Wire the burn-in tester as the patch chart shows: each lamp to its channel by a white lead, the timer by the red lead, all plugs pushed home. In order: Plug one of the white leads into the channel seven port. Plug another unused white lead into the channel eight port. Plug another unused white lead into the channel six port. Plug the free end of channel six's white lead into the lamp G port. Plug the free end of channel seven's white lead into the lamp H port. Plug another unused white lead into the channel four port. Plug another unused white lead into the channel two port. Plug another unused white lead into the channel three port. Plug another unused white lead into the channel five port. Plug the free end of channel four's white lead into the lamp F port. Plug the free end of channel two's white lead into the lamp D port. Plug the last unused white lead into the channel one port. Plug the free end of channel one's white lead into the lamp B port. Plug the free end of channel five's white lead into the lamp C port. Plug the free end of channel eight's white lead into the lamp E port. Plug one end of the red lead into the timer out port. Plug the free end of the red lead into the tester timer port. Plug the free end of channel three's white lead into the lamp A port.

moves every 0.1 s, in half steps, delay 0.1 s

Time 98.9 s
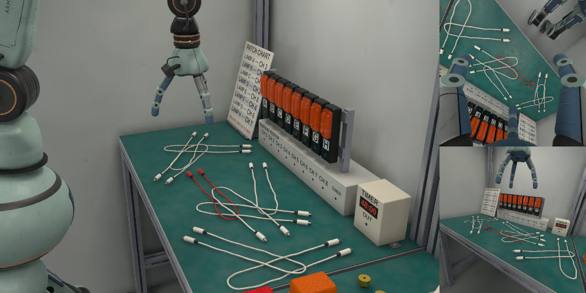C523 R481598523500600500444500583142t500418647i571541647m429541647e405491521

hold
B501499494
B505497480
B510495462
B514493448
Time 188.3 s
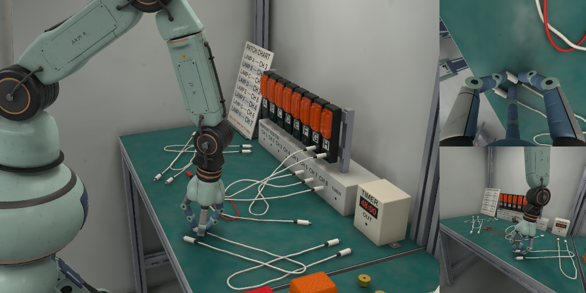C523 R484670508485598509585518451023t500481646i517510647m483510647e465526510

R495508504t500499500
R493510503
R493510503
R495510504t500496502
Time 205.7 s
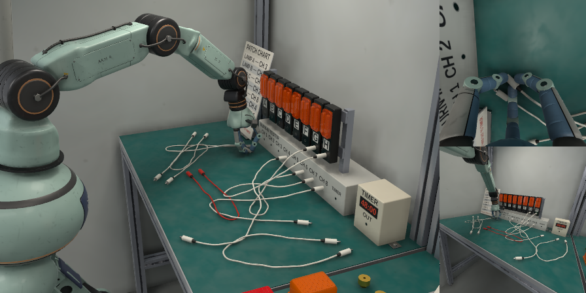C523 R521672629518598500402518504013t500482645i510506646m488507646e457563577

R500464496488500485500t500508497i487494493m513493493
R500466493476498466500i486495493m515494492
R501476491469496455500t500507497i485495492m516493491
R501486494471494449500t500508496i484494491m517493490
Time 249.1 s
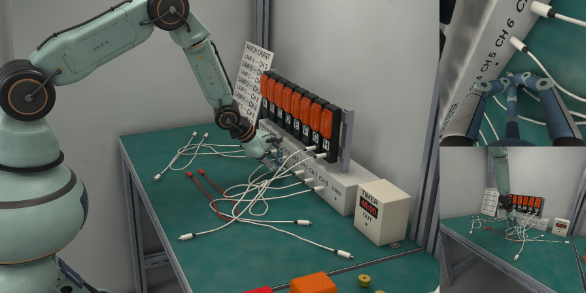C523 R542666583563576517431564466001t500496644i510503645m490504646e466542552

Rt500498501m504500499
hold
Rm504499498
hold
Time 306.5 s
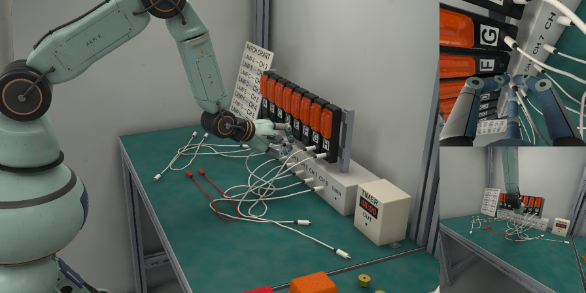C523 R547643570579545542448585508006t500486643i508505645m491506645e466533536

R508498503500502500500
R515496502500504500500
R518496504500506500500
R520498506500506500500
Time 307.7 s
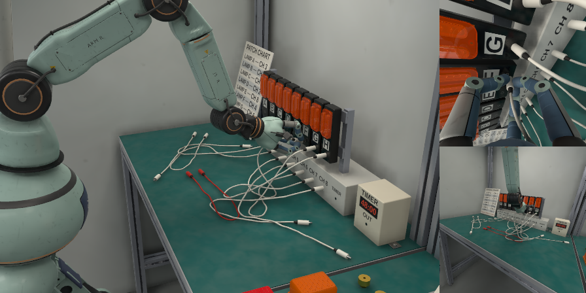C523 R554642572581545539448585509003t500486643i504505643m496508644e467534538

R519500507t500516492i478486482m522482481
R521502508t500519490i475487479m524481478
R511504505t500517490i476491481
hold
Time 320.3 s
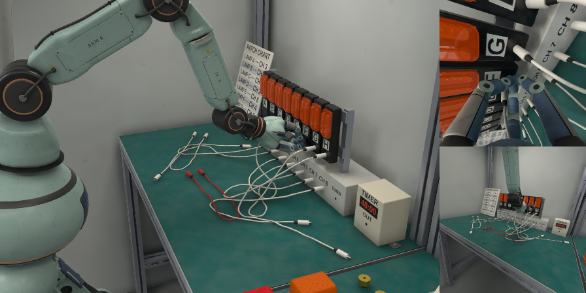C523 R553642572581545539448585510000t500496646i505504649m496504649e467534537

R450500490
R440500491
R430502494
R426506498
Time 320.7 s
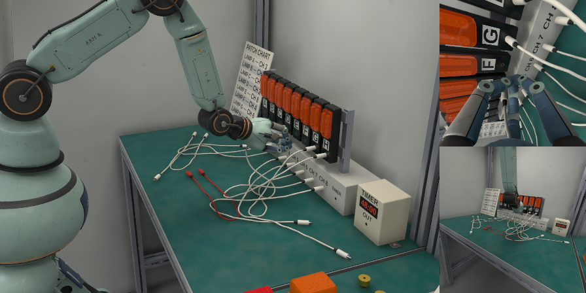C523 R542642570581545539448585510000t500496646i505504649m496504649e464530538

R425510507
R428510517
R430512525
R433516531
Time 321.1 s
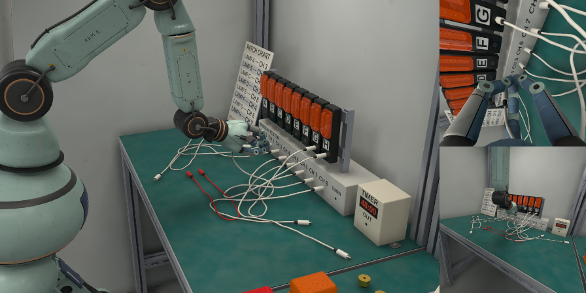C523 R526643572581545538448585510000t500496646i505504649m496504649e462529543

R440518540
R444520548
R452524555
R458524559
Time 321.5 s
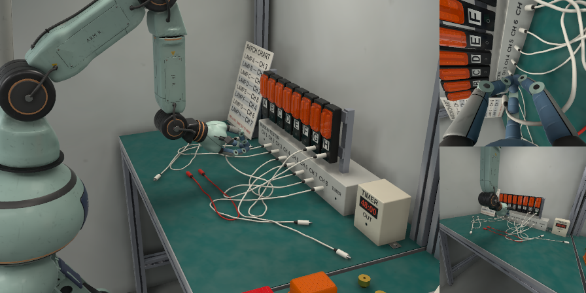C523 R513647580581545538448585509000t500496646i505504649m496504649e459532554

R467524557
R473522551
R480518544
R487514536
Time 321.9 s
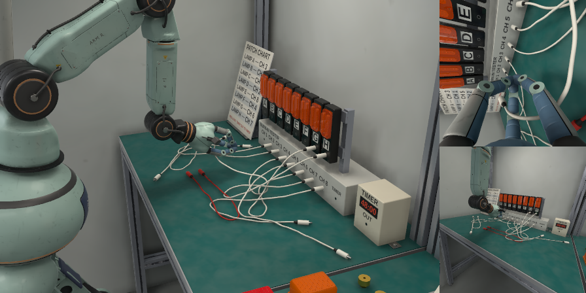C523 R506652592581545538448585509000t500496646i505504649m496504649e455537565

R491512525
R494508517
hold
R499500502
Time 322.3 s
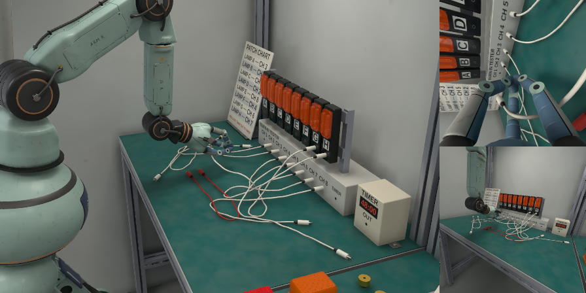C523 R504655597581545538448585509000t500496646i505504649m496504649e454539568

hold
hold
hold
hold
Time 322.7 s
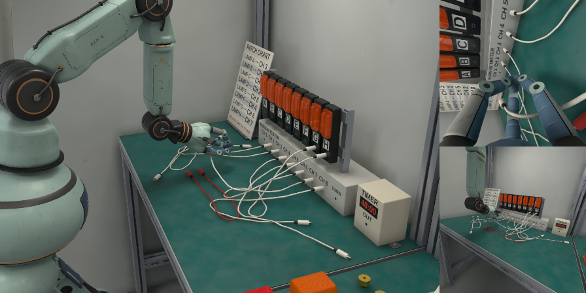C523 R504654597581545538448585509000t500496646i505504649m496504649e454539568

hold
hold
hold
hold
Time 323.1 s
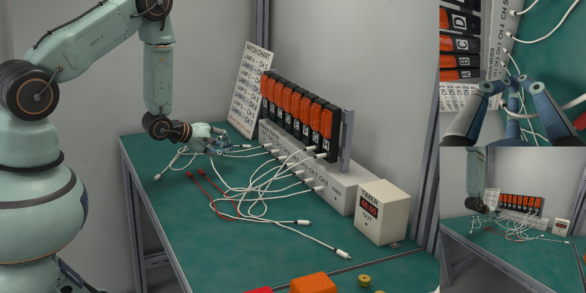C523 R504654597581545538448585509000t500496646i505504649m496504649e454539568

hold
hold
hold
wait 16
R502512497499498509500t500529478i460476458m539475458
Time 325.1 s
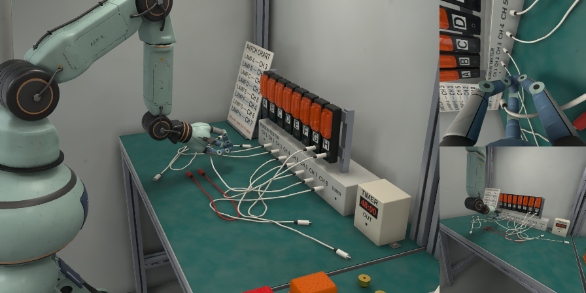C523 R504654597581545538448585509000t500496646i505504649m496504649e454539568

R503526495497496520500t500532475i458475453m541474453
R507532493492494532500t500532474i457475452m542474452
R508534491488492542500
R506530490484490544500
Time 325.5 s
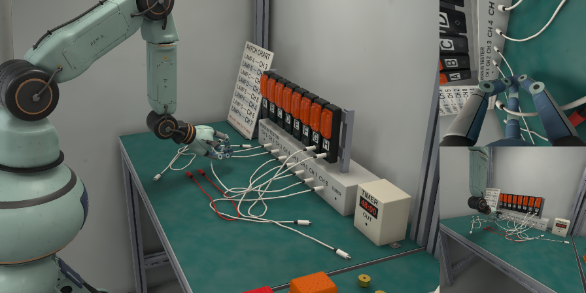C523 R505660596570559539434575504000t500496646i505504649m496504649e456535562

R508524491479488541500
R507516493476488539500
R506514494474490538500
R505510496474490538500
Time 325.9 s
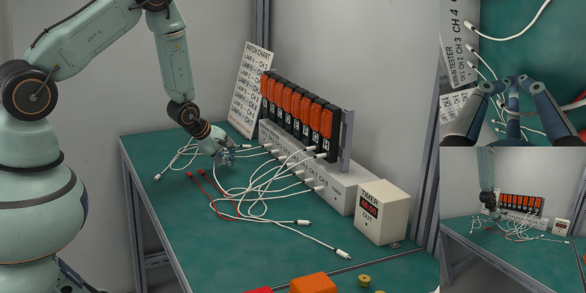C523 R506666594547582532416552488000t500497646i505504649m496505649e456531557

R504508498472490537500
R504506498474490531500
R503506499477492526500
R504506498478492517500
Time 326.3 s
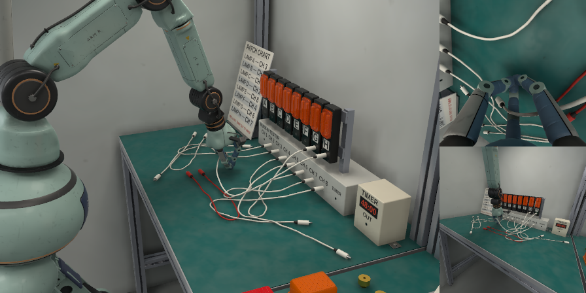C523 R506669593523596517407527474000t500497646i505504649m496505649e457532557

R501506498480492509500
R501504498485496505500
R500502500492498502500t500531475i458475453m541474453
Rt500519484i469481469m530480469
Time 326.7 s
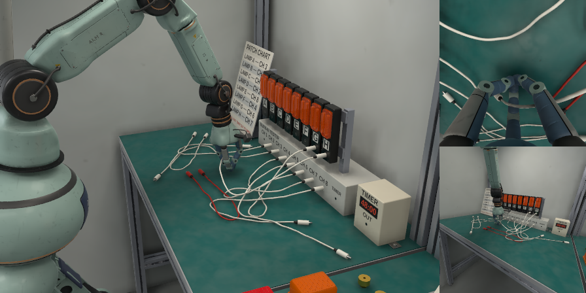C523 R506670593516599506407517467000t500497646i505504649m496505649e457535559

Rt500494497i496497491m503496491
Rt500476500i518510497m481509497
Rt500476502i520513499m479512499
hold
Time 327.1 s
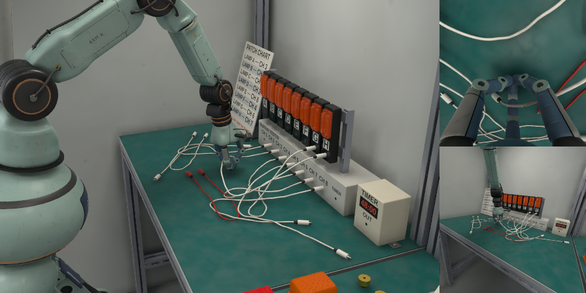C523 R506670593516599506407517467012t500483645i511506645m489506645e457535560

Ri510506501
Rt500498500
hold
R498494499
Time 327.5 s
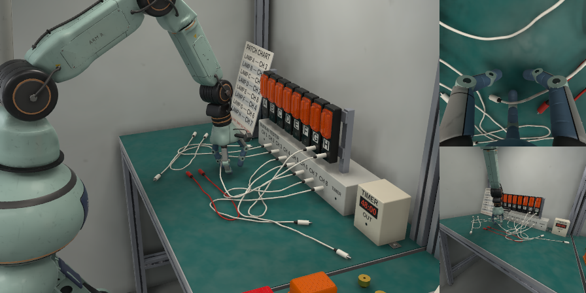C523 R506670593516599506407517467043t500470647i525515646m474515647e457535560

R497484498
R494474499
R492464497
R490458496
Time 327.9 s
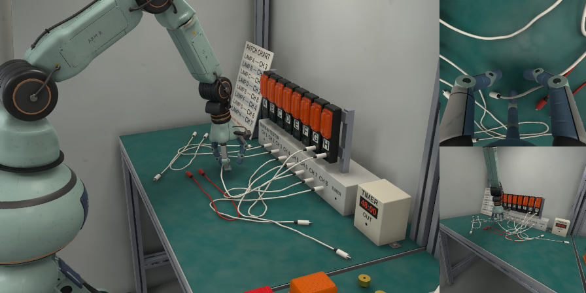C523 R505666592516599506407517467044t500470647i526515646m474515647e455530558

R489454495
R490460496
R492468497
R496480500
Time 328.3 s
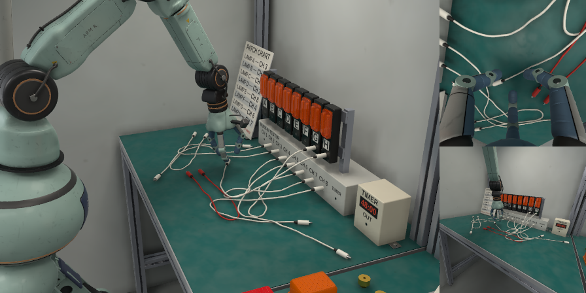C523 R503657592516598506407517467044t500470647i526515646m474515647e451524556

hold
R500498500
hold
hold
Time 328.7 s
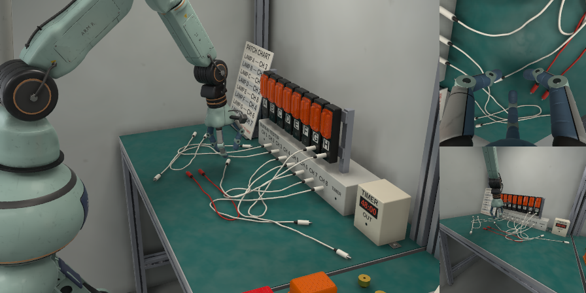C523 R503655592516599506407517467044t500470647i526515646m474515647e451523555

hold
R501500503503518502500t500505500i492495500m504497500
R500500504508540503500
R500502507513566506500t500505500i496498500m504497500
R502502508516586508500t500505500i496498500m505497500
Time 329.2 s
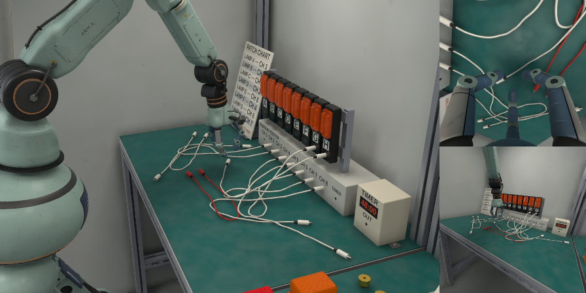C523 R503655592516599506402516487034t500474647i520511647m477513647e451523556

R502502508516594508500t500505500i498499500m505498500
R499502509516596508500t500503499i496498499m504498499
R499502509518598509500t500511495i485491493m514492493
R501502510517596511500t500504499i494497498m506496498
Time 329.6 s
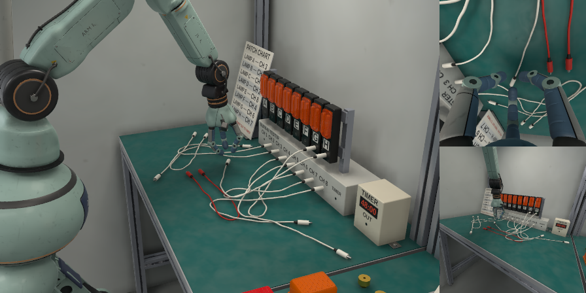C523 R503655594515599508418508556024t500480646i517510646m482510646e451524556

R501502510517598511500t500509497i490494495m511493495
R501504510516598512500t500495503i508505504m494504504
R499504509514598511500
R500504507514598511500i509505504m492505504
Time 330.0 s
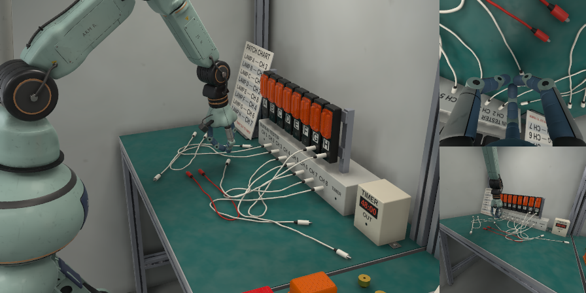C523 R503656596513599509467495594007t500487644i508505643m491505643e452525557

R500504507516598512500
R500504507516596512500
R501502510513596513500
R501502510513596513500
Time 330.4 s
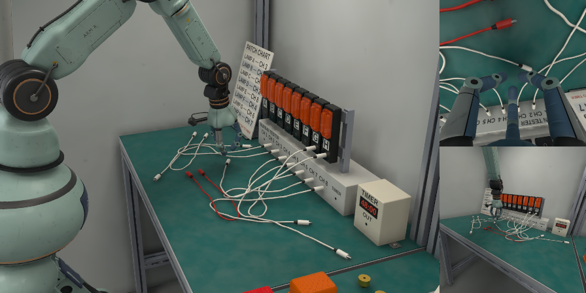C523 R503657598511599511548485587023t500480647i517510647m483510647e453526557

R500504507513598513500
R500506507513598513500
R500506507512598515500
R500504507512598515500
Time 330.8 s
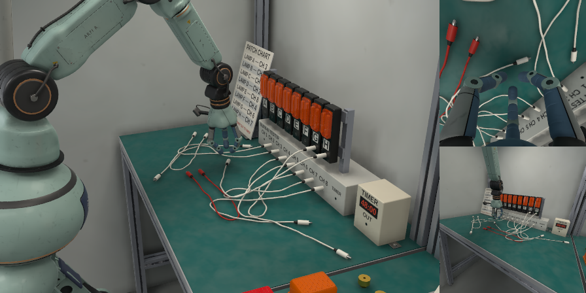C523 R503658600510599512594487531023t500480647i517510647m483510647e453528558

R500504507512598515500
R500506507511596516500
R500506507511596516500
R500506507511598516500
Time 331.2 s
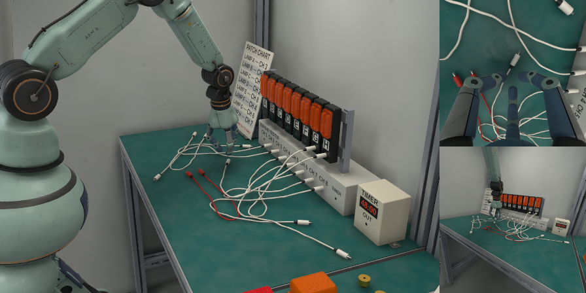C523 R503659601508599514591499459024t500480647i517510647m483510647e454529558

R501506506510598518500
R501506506510596518500
R501508506508596517500
R500510504507594519500
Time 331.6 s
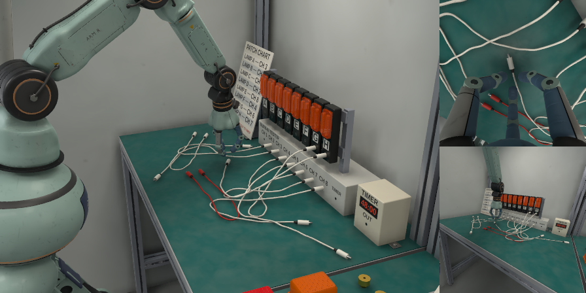C523 R503660603506599516540512409024t500480647i517510647m483510647e455531559

R501508503507582516500
R501506503504566512500
R500506500502542508500
R500504500501522506500
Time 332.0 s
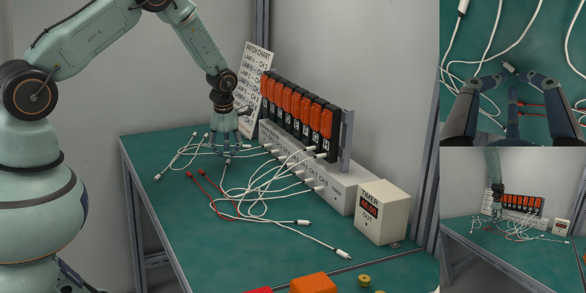C523 R503662604504599517484517403024t500480647i517510647m483510647e456532559

hold
hold
hold
R501518513500504500500
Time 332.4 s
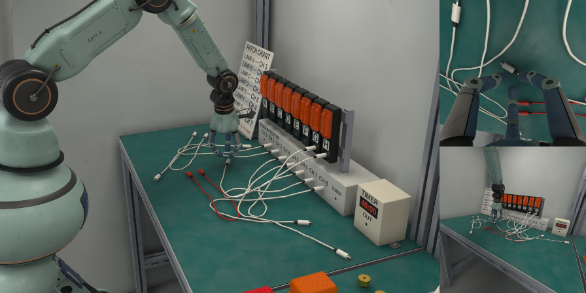C523 R503662603504599517479517404024t500480647i517510647m483510647e456533559

R506534525500508500500
R504532519
R503520507
R500508500501500498500
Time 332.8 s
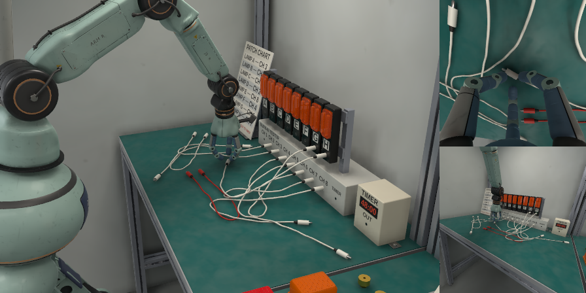C523 R504668607504599516475517405024t500480647i517510647m483510647e458538562

hold
hold
hold
R500508500
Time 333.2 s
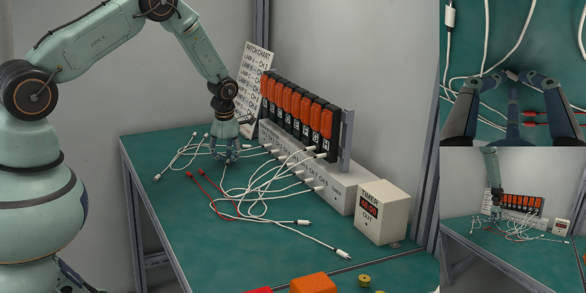C523 R504668607505598517475517405024t500480647i517510647m483510647e458538562

R500514500
R500514500
R499512502500502500500
R501508503
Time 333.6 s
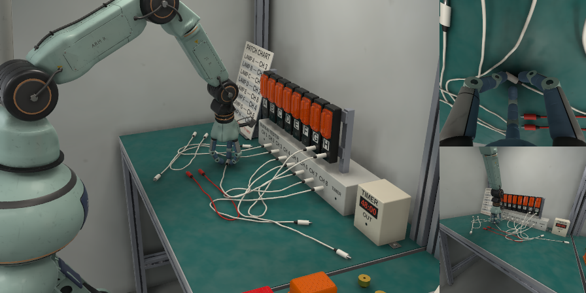C523 R504671607505598517475518405023t500481646i517510647m483510647e459540562

R501508506
R500510507
R500510507t500498501
hold
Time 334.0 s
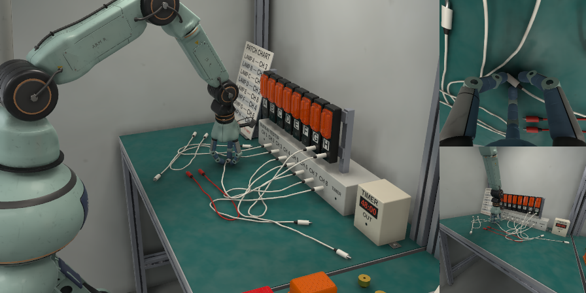C523 R504671608505598517474518405023t500481646i517510647m483510647e459541563

Rt500498501
Ri496497500m504497500
hold
Ri495497500m505497500
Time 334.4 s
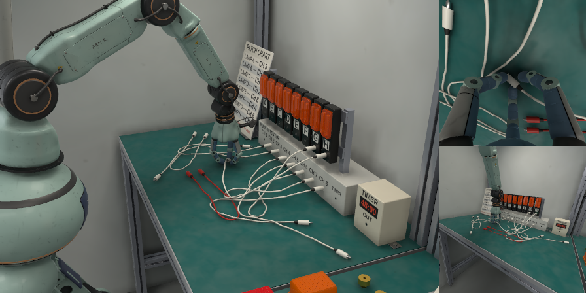C523 R504671609505598517474518405019t500481646i515508647m485508647e459541563

Ri495498500m505497500
Ri495498500m505497500
Ri499500499m501499499
Rt500505498i492496495m508496495
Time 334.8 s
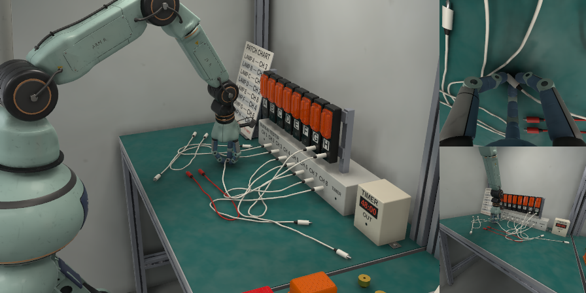C523 R504671608505598517474518405015t500481646i512507647m488506648e459541563

hold
Rt500504499i493496496
hold
R498506499
Rt500504499i492495496m508496496
hold
R498494499
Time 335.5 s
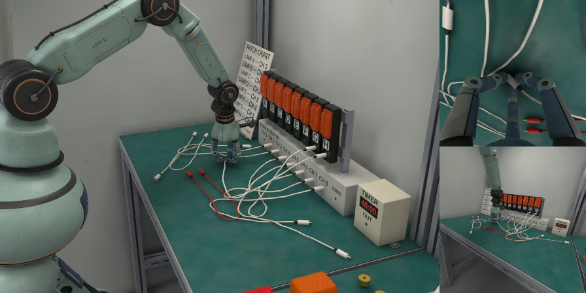C523 R504671609505598517474518405013t500482645i512506646m489506646e459541563

R499474497500500500500
R501444491501502494500t500505498i491496496m509496495
R504412479505508489500t500505498i491497496m509496495
R511400464506516483500i490497495m510495494
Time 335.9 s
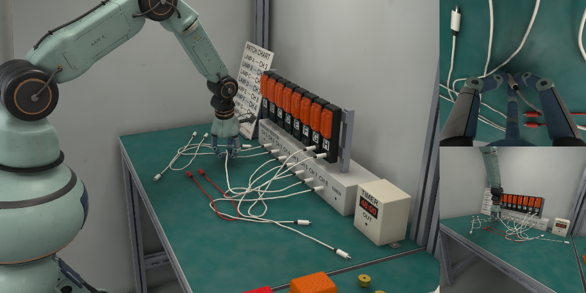C523 R505665608507598518474519405010t500483645i511504646m490505646e457536562

R520406449509524478500t500506497i489496494m511495494
R527422439514530474500t500507497i488496493m512494493
R531442432519534469500i487496493m513494493
R535458432525536464500t500508496i486495492m514493491
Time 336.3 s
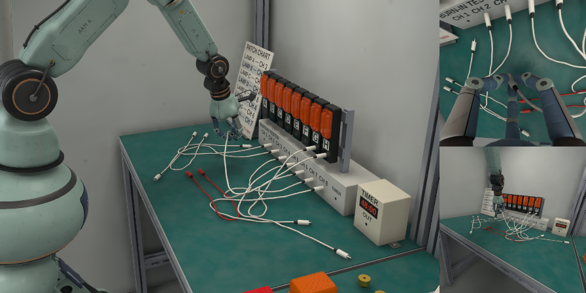C523 R509645598526594523463532413009t500484645i510504645m490505646e448518551

R540470433529536461500t500509496i485495492m515492491
R548484426529536461500t500509495i484494491m516492490
R561492421529540461500t500510495i483494490m517491489
R577504426524540461500t500511494i483493489m518491488
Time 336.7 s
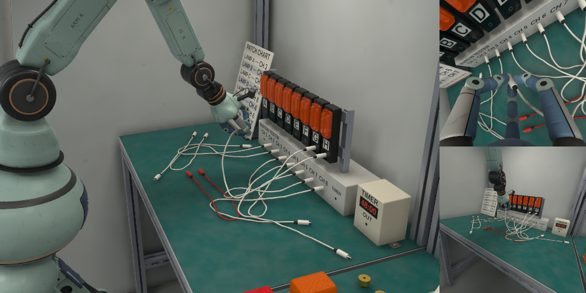C523 R520637582560574530454563437008t500485644i510504645m490505645e448514543

R590516436518540460500i482493489m519490488
R591526456513534464500t500512494i481492488m520490487
R583530481508524472500t500513494i480492488m521490486
R563524497506514480500t500513493i479491486m522489485
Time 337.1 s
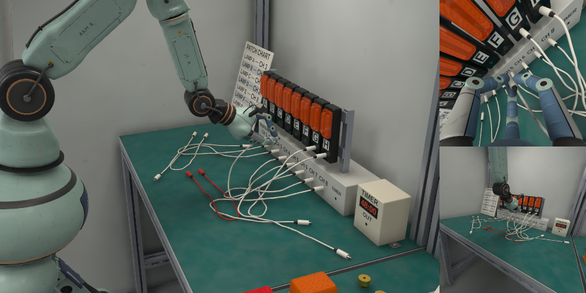C523 R539640570583552520459581458008t500485644i509504645m490504645e460527545

R536516503t500514492i478491485m523488484
R516508505500502496500
Rt500515491i476490483m524487482
Rt500516491m525487481
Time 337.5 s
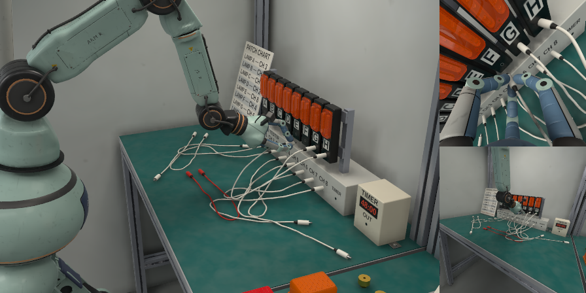C523 R547643570588545517464585462007t500486644i509504645m490505645e463532546

R500502500i475489482m526486480
Rt500517490i474489481m527486479
Rt500518489i473488480m528486478
Ri472488479m529485477
R504500500
R512498503501502498500
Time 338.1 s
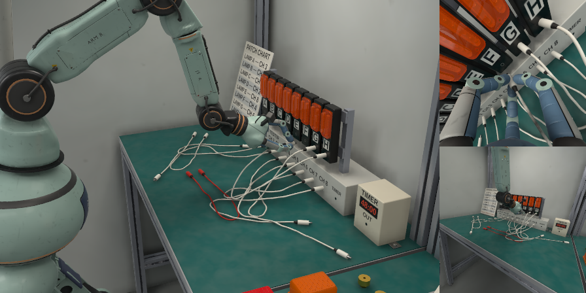C523 R547643570588545517464585462007t500486644i509504645m490505645e463532546

R518496504
R520498506500502496500
R518498504
R514498504
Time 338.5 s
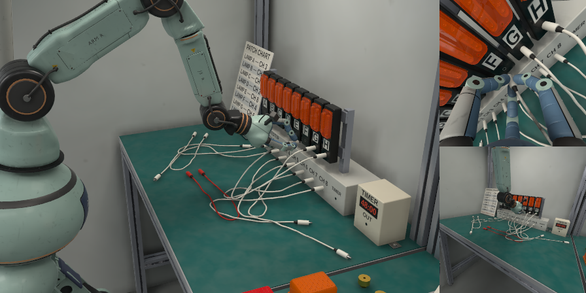C523 R551642571589543516465586463007t500486644i509504645m491505645e464534546

R510500504t500519489m530485476
R508500503
R508500503
R506500501
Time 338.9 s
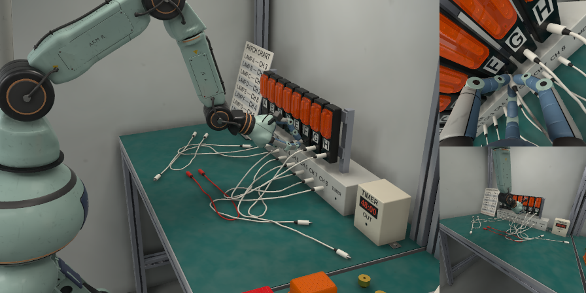C523 R553642572589543516465586463007t500487644i509504645m491505645e464535547

R503502502t500518489i471488478
R503502502
hold
hold
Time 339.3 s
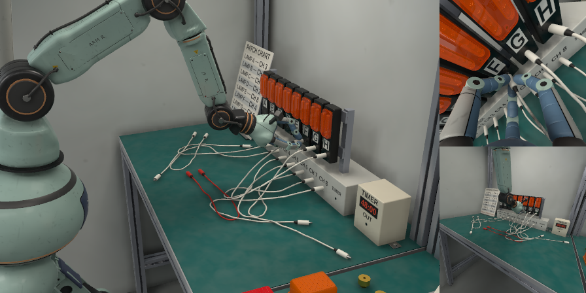C523 R553642572589543516465586463007t500487643i509505645m491505645e464535547

R506502501
R511502502
R514502504
R517502506
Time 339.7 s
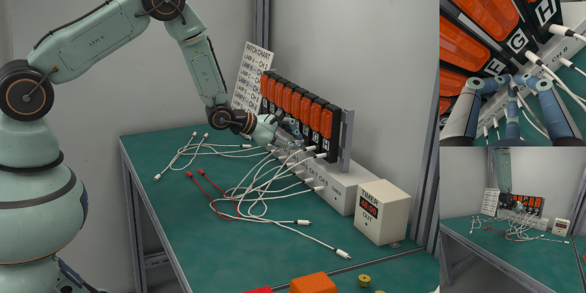C523 R554642572589543516465586463006t500487643i509505645m491506645e465536547

R519502507
R522500507
Rt500516491
hold
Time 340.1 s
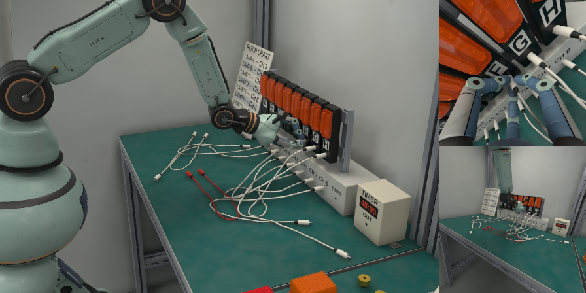C523 R556642573589543516465586463006t500488642i508506645m491507645e465536547

Rt500517490i473483477m528482476
hold
R511502505
R506502501
R498502499
R494502499
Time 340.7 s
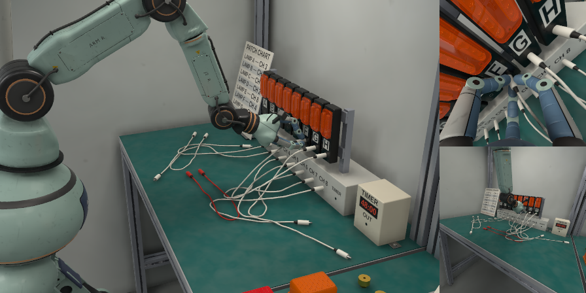C523 R555642572589543516465586463006t500487643i509505645m491505645e465536547

R494502499
R494502499
Rt500519489i472487478m529485477
hold
